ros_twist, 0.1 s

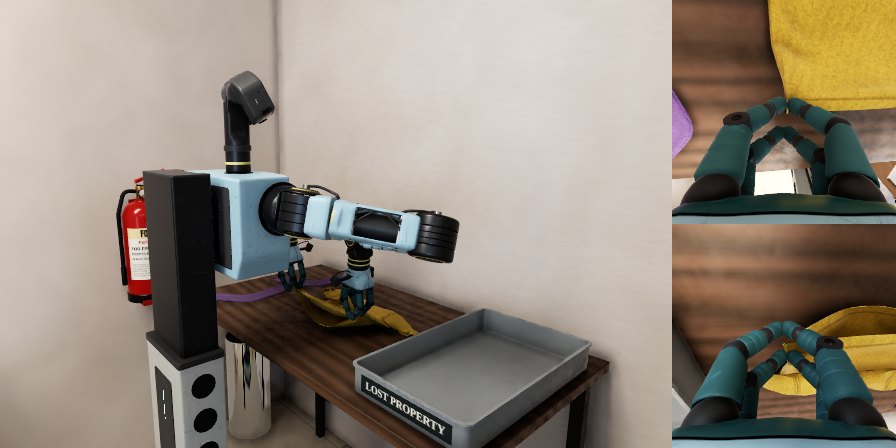R 319 -138 93, 4 10 -99, -1 100 10, 0, tips 18 -6 132, 19 4 133, -19 11 131, -19 -3 132. L 321 169 91, 3 -9 -100, 0 -100 9, 0, tips 18 11 131, 19 -5 132, -19 -6 131, -19 5 132. Base. Camera -483 -1013 562, 63 75 -18, 77 -64 0

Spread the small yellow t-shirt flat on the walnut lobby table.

right_twist: {linear: {x: 0.073, y: 0.001, z: 0.100}, angular: {x: 0.12, y: -0.15, z: 0.01}}
right_gripper: {position: 0.000}
right_thumb: {thumb_x: 0.000, thumb_y: 0.000, thumb_z: 0.000}
right_index: {index_x: 0.000, index_y: 0.000, index_z: 0.000}
right_middle: {middle_x: 0.000, middle_y: 0.000, middle_z: 0.000}
right_ring: {ring_x: 0.000, ring_y: 0.000, ring_z: 0.000}
left_twist: {linear: {x: 0.069, y: -0.002, z: 0.099}, angular: {x: -0.09, y: -0.10, z: -0.02}}
left_gripper: {position: 0.000}
left_thumb: {thumb_x: 0.000, thumb_y: 0.000, thumb_z: 0.000}
left_index: {index_x: 0.000, index_y: 0.000, index_z: 0.000}
left_middle: {middle_x: 0.000, middle_y: 0.000, middle_z: 0.000}
left_ring: {ring_x: 0.000, ring_y: 0.000, ring_z: 0.000}
cmd_vel: {linear: {x: 0.000, y: 0.000}, angular: {z: 0.00}}
